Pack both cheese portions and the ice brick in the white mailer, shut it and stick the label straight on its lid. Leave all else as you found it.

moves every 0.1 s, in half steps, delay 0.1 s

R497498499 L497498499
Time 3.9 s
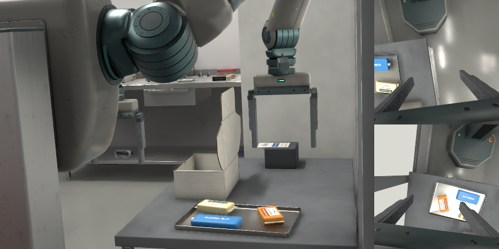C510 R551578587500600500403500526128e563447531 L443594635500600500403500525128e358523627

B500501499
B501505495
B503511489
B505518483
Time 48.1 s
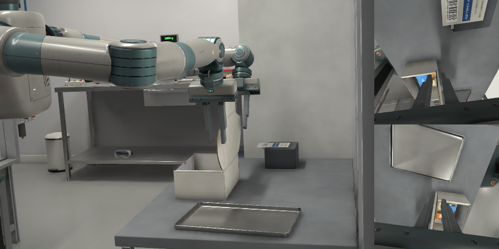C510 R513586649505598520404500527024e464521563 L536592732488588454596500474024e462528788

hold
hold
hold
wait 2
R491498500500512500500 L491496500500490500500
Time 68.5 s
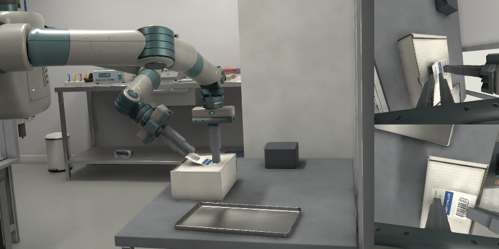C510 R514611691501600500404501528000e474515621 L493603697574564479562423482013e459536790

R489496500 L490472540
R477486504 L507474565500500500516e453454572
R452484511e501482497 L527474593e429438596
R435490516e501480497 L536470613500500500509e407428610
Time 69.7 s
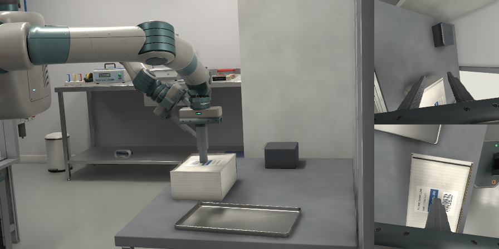C510 R502610694501600500404501528000e474511620 L507591744573565479562424482060e419513826

R444504512 L516482550
R463518506 L507490525
R483520501
hold
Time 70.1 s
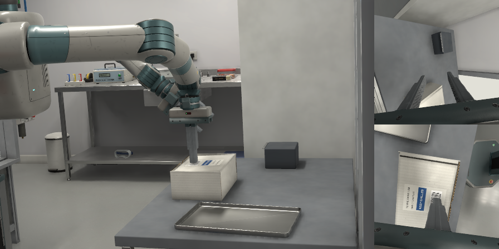C510 R495611696501600500404501528000e474512620 L509589751573565479562424482060e414512828

hold
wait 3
L499500498
hold
hold
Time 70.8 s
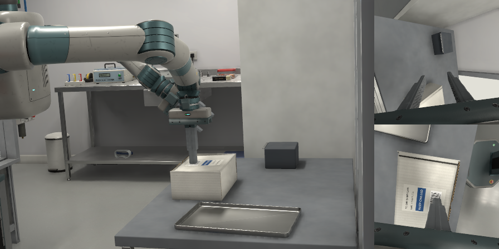C510 R495611696501600500404501528000e474512620 L509590751573565479562424482060e414512828

hold
R496486500
R497462499501500502539e502478499
R501430502e500456500
R509402505500500500540e498438501
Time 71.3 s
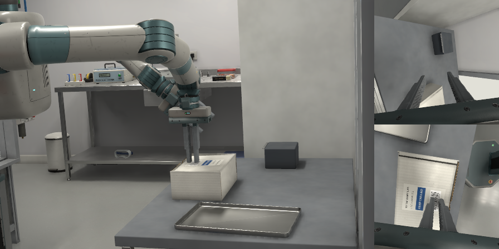C510 R495609696500600500404500528028e474511620 L510590751573565479562424482060e414512828

R511388506500500500540
R512382508500500500540
R512386508500500500532
R512396508500500500535
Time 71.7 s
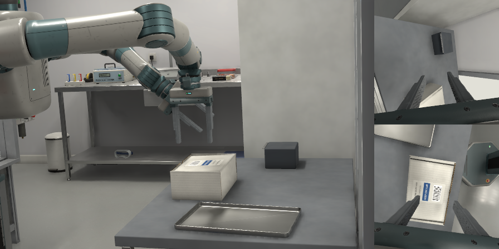C510 R497593698501600500404501528107e474501619 L509590751573565479562424482060e414512828

R511414506e493456510
R506432504e494464511
R503456503
hold
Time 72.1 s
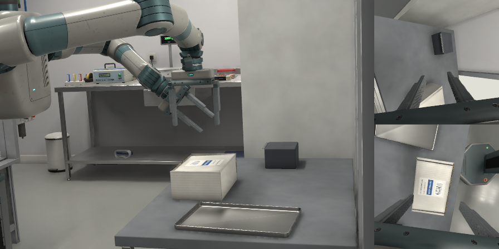C510 R499580699501600500404501528128e473493620 L510590751573565479562424482060e414512828

hold
hold
hold
hold
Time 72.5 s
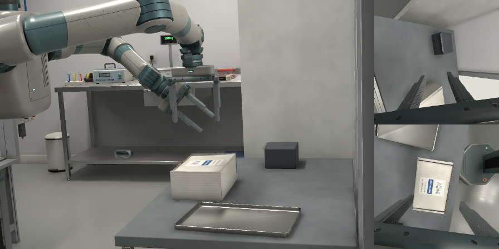C510 R499578699501600500404501528128e473492620 L510590751573565479562424482060e414512828

L497498499
hold
hold
hold
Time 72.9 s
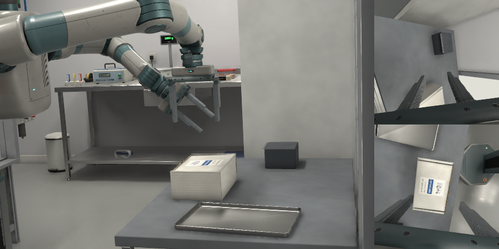C510 R499578699501600500404501528128e473492620 L510590751573565479562424482060e414512828

hold
hold
hold
hold
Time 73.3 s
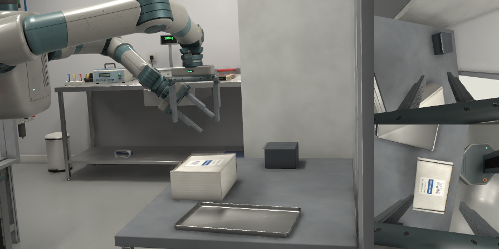C510 R499578699501600500404501528128e473492620 L510590751573565479562424482060e414512828

done
